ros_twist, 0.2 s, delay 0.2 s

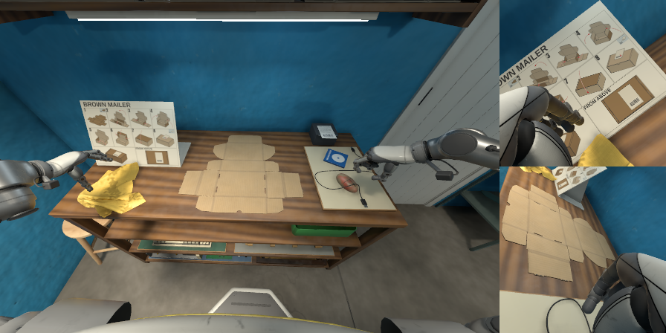R 531 -391 973, 7 6 -100, 52 85 9, 21, tips 15 23 123, 17 75 124, 6 47 80, -11 44 71. L 509 587 953, 26 -4 -96, -96 4 -27, 104, tips 9 10 133, 25 -112 135, 6 -113 135, -11 -113 131. Base. Head 3 47. Camera 132 4 1432, 68 3 -74, 5 -100 0

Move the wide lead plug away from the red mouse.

right_twist: {linear: {x: -0.027, y: -0.048, z: -0.065}, angular: {x: -0.05, y: 0.04, z: 0.59}}
right_gripper: {position: 0.016}
right_thumb: {thumb_x: 0.005, thumb_y: -0.005, thumb_z: 0.000}
right_index: {index_x: 0.000, index_y: 0.010, index_z: 0.004}
right_middle: {middle_x: 0.000, middle_y: 0.000, middle_z: 0.000}
right_ring: {ring_x: 0.000, ring_y: -0.001, ring_z: 0.005}
left_twist: {linear: {x: -0.003, y: 0.014, z: -0.006}, angular: {x: 0.01, y: 0.03, z: 0.01}}
left_gripper: {position: 0.104}
left_thumb: {thumb_x: 0.000, thumb_y: 0.000, thumb_z: 0.000}
left_index: {index_x: 0.000, index_y: 0.000, index_z: 0.000}
left_middle: {middle_x: 0.000, middle_y: 0.000, middle_z: 0.000}
left_ring: {ring_x: 0.000, ring_y: 0.000, ring_z: 0.000}
cmd_vel: {linear: {x: 0.000, y: 0.000}, angular: {z: 0.00}}
head: {pan: 0.00, tilt: 0.00}
